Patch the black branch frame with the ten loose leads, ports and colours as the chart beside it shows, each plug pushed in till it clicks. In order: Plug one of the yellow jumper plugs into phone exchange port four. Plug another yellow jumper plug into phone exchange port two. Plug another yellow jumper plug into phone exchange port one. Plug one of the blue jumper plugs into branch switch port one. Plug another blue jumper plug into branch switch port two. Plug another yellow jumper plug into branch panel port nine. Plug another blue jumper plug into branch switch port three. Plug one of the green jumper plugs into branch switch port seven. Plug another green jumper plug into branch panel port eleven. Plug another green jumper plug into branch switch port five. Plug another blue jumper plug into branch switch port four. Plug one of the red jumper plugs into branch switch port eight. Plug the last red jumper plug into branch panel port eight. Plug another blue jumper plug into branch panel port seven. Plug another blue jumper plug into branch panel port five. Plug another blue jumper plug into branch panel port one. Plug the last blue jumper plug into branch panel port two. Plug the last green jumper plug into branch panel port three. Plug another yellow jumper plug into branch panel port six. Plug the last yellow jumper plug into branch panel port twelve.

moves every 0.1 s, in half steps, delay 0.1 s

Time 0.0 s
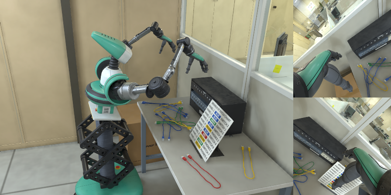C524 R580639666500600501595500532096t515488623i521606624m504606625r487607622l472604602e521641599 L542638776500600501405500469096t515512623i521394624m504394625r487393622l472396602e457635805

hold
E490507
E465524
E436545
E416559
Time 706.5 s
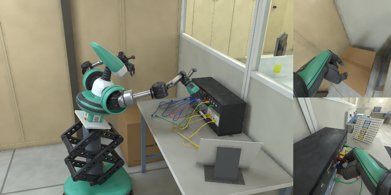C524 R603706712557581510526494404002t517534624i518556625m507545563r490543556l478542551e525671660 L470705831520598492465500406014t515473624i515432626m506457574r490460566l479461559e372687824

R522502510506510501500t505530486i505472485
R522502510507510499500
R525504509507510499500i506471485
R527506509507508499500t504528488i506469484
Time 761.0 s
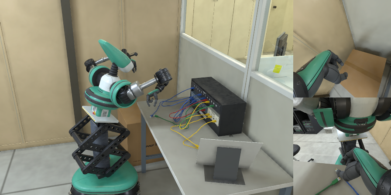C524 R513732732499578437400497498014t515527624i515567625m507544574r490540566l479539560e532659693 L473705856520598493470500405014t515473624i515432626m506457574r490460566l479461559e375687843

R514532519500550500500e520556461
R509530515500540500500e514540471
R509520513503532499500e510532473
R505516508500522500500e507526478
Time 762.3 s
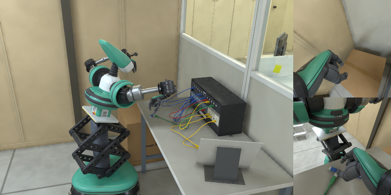C524 R514742734472577443408497540014t515527624i515567625m507544574r490540566l479539560e538675680 L473705856520598493470500405014t515473624i515432626m506457574r490460566l479461559e375688843

R491534470t500505500i500495500
R492532479
R494526487499500502500t499504500i500495500
R497516493t500504500i501495500
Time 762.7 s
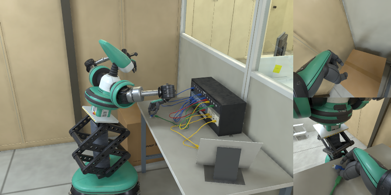C524 R513749729472577443409497540007t515531624i515563625m507544574r490540566l479539560e538680675 L473705856520598493470500405014t515473624i515432626m506457574r490460566l479461559e376688843

R499510497i501495500
R500506500
R500506500t500507498i501491497m500500499r500500499l500500499
Rt500515494i503483493m500500497r500500497l500500497
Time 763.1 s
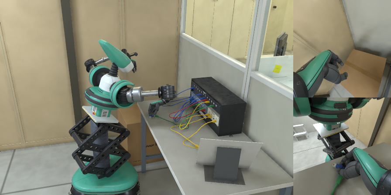C524 R512751728471577443409496540003t517533624i516559626m507544574r490540566l479539560e538681675 L473705856520598493470500405014t515473624i515432626m506457574r490460566l479461559e376688843

Rt500522491i504477490
Rm500500497r500500497l501500497
Rt500522491m500500497r500500497l501501498
Ri504478490m500500497l501501498
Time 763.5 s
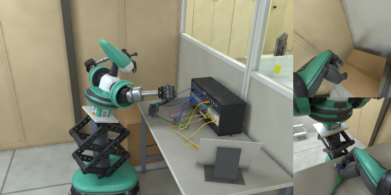C524 R512751728471577443409496540001t517535624i516558625m507544571r490540562l479539556e538681675 L473705856520598493470500405014t515473624i515432626m506457574r490460566l479461559e376688843

Rm500500497r500500497l500500498
Rt499521492m500500497l500500498
R500494500m500500497r500501497l500500498
R498486499
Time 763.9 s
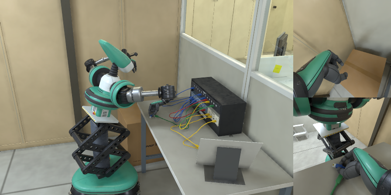C524 R512751728471577443409496540001t517535624i518558625m507544567r490540559l479540554e538681675 L473705856520598493470500405014t515473624i515432626m506457574r490460566l479461559e376688843

R497476501503494499500t501520492m500500497l500501498
R495470504503488499500t503513496i500485494r499501498
R491464506502480501500t504508498i499490496m500501498
R487460509503470502500t504508498r500501499l500501499
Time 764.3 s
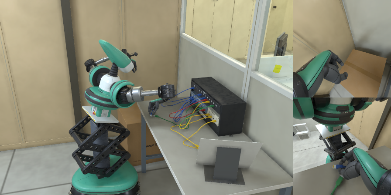C524 R512746729475578442406496535001t513535624i517558625m507544564r490541557l478541551e538679675 L473705856520598493470500405014t515473624i515432626m506457574r490460566l479461559e376688843

R486460510506460502500t504510497i501491497r500502499
R482462513506452502500
R480464513508446503500
R477468514509440501500e493476555
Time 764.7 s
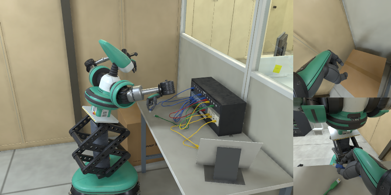C524 R509738731492580440400494506003t517534624i516558625m507545563r490543556l478542551e538676682 L473705856520598493470500405014t515473624i515432626m506457574r490460566l479461559e376688843

R477470514511438502500e490476556
R478470512509438501500e488476552
R484470511508440503500t499510497e487476546
R494468510506440502500e481458545
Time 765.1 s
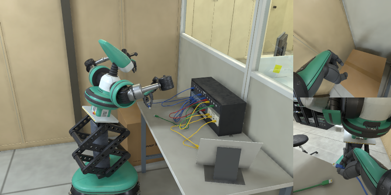C524 R506732734516584448408494462003t517534624i516558625m507545563r490543556l478542551e536671693 L473705856520598493470500405014t515473624i515432626m506457574r490460566l479461559e375687843

R508464510504438500500e466432542
R523460508504438498500e455416533
R539458506500438496500i501490497e449412520
R553456503499438494500e455426504
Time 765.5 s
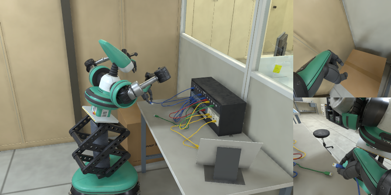C524 R509725736536586463433497426003t516534624i516558625m507545563r490543556l478542551e530659701 L473705856520598493470500405014t515473624i515432626m506457574r490460566l479461559e376688843

R568452501498438492500t501513496i502487495e460436489
R578452500498438492500t502515495i503485494e475456472
R585450500496438491500t501518494i503482493e489472457
R587452501496440491500t501520492i503481492e498484447
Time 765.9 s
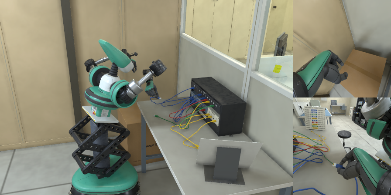C524 R524715737553583483472498404002t516534624i516558625m507545563r490543556l478542551e522646699 L473705856520598493470500405014t515473624i515432626m506457574r490460566l479461559e375687843

R590456503496444491500t502523491i504479491e501490443
R593460507496450491500i504478490e502494444
R597466515498458492500e504500453
R603470521500466493500e507504464
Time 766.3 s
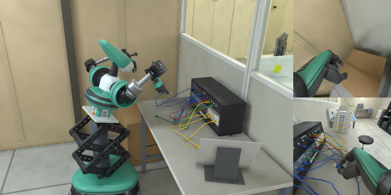C524 R543706739561579503510496401001t516535624i517558625m507545563r490543556l478542551e522643688 L473705856520598493470500405014t515473624i515432626m506457574r490460566l479461559e375688843

R606478527500476493500e513516480
R608486531502484494500e518524497
R606500535500490496500e519526515
R600506533e515520524
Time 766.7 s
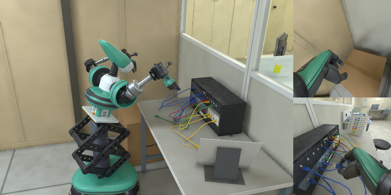C524 R565702746562577512525495403001t515535624i519558625m507545563r490543556l478542551e524646684 L473705856520598493470500405014t515473624i515432626m506457574r490460566l479461559e375688843

R587512527502498497500
R571514522
R555516514t505522491
R540518509
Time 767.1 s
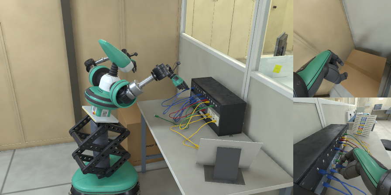C524 R582704751563576513527495404001t515535624i519558625m507545563r490543556l478542551e527650689 L473705856520598493470500405014t515473624i515432626m506457574r490460566l479461559e375687843

R526514505t505521492
R514510504t504514495i499485494
Rt504509497i499490496
Ri499491497
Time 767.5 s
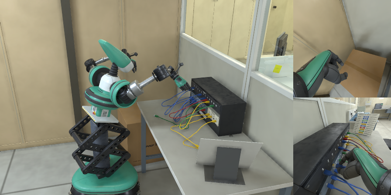C524 R587707752563576514526495404002t517535624i516558625m507545563r490543556l478542551e528652692 L473705856520598493470500405014t515473624i515432626m506457574r490460566l479461559e375687843

hold
Rt500510497
hold
hold
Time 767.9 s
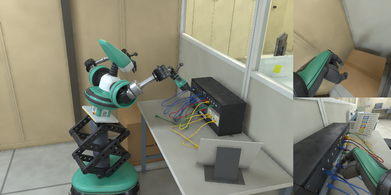C524 R587707753563576514526495404002t518535624i516559625m507545563r490543556l478542551e528653692 L473705856520598493470500405014t515473624i515432626m506457574r490460566l479461559e375687843

hold
hold
Rt499509498
R503500499499500502500t499509497i502489496
R508500498494498506500
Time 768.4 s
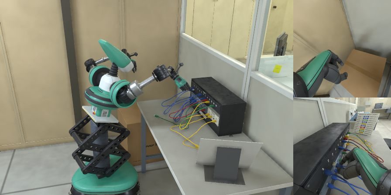C524 R587707753563576514526495404002t518535624i516559625m507545563r490543556l478542551e528653692 L473705856520598493470500405014t515473624i515432626m506457574r490460566l479461559e375687843

R514502500490498508500
R516502501487498509500
R512502500490500508500
R504500500495500504500
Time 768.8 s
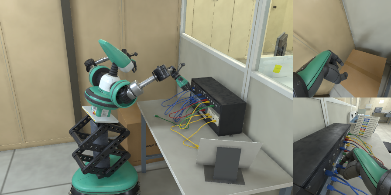C524 R589707752560580510528491404003t517534624i516558625m507545563r490543556l478542551e529653694 L473705856520598493470500405014t515473624i515432626m506457574r490460566l479461559e375687843

hold
hold
hold
hold
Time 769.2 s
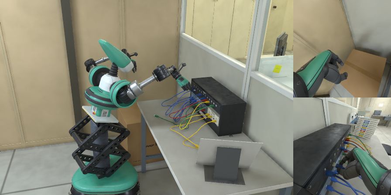C524 R590707752558581508528489405003t517534624i516558625m507545563r490543556l478542551e529654695 L473705856520598493470500405014t515473624i515432626m506457574r490460566l479461559e375687843

hold
R503492502502502511500
R507486504504504519500
R507488504504504517500
R508496503
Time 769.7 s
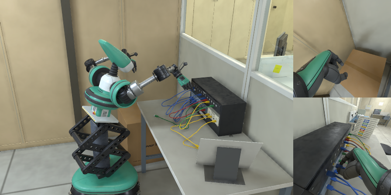C524 R590706753553585509527493404003t517534624i516558625m507545563r490543556l478542551e529654696 L473705856520598493470500405014t515473624i515432626m506457574r490460566l479461559e375687843

R508498503
R508498503
R509498501
R509500501
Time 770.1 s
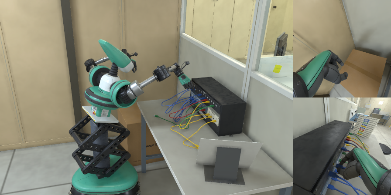C524 R592706754550586509527494404003t517534624i516558625m507545563r490543556l478542551e529655697 L473705856520598493470500405014t515473624i515432626m506457574r490460566l479461559e375687843

R506500502t501512497i502488496
Rt501514496i502486495
R504500500t502517495i503483494
Rt503519493i504481492
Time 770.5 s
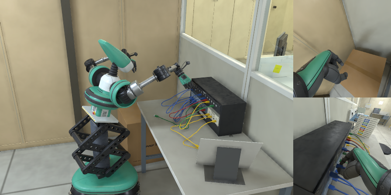C524 R592706754550586509527494404002t515535624i516558625m507545563r490543556l478542551e529655697 L473705856520598493470500405014t515473624i515432626m506457574r490460566l479461559e375687843

Rt503520492i504478490
Rt504523490i504474488
R511500505503504499500t503527487i503470484
R516500508504508500500t504528487i504469484
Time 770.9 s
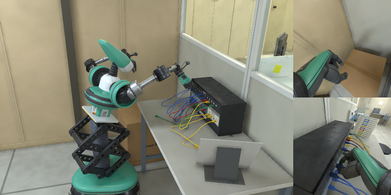C524 R592706754550586509527494404001t516536623i518559625m507545563r490543556l478542551e529655697 L473705856520598493470500405014t515473624i515432626m506457574r490460566l479461559e375687843

R520502510507510500500
R521502511507510500500i506470485
R526504512507510500500
R529506511506508499500
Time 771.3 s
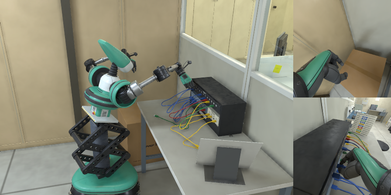C524 R594705755550586508520498402000t513537623i516559625m507545563r490543556l478542551e529657701 L472704856520598494470500405014t515473624i515432626m506457574r490460566l479461559e375687843

R526506512506506499500t508526488
R525506509
R522506510503502499500
hold
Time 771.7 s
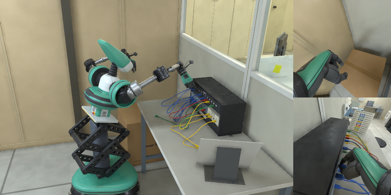C524 R596705756550586508515501401000t506539621i515560626m507545563r490543556l478542551e529659703 L472704855520598494470500405014t515473624i515432626m506457574r490460566l479461559e375687843

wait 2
R515506507
R512506508
R513504509
R518504509503500499500
